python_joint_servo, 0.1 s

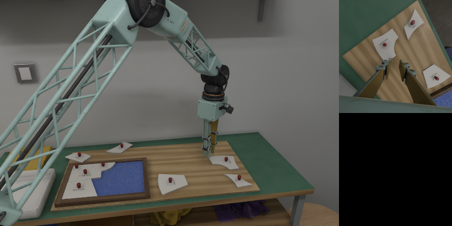R joints 51 43 87 1 52 -99, 575 -665 80, -1 2 -100, -74 68 2, 30. Torso joints 12. Base. Camera -423 -347 691, 91 -13 -39, -15 -99 -1
arm.servo_j([0.888, 0.752, 1.512, 0.013, 0.901, -1.724])
arm.gripper.move(0.030)
torso.move(0.012)
base.move(0.000, 0.000, 0.000)

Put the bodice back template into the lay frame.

arm.servo_j([0.924, 0.804, 1.412, -0.004, 0.928, -1.749])
